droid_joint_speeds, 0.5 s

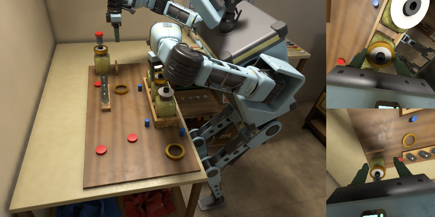R joints 135 52 -84 87 98 -107 38, 546 -343 234, 1 0 -100, 1 100 0, 70. L joints 140 7 -93 106 -72 84 21, 377 -46 166, 0 0 -100, -97 -24 0, 74. Torso joints 356. Base. Camera 595 833 735, -20 -74 -64, -97 22 5

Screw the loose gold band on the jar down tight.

[0.01, 0.00, 0.00, 0.00, 0.00, -0.01, 0.00, 0.36, -0.14, 0.00, 0.15, 0.01, -0.11, 0.16, -2.00, 0.44, -0.003, 0.000, 0.000, 0.000]
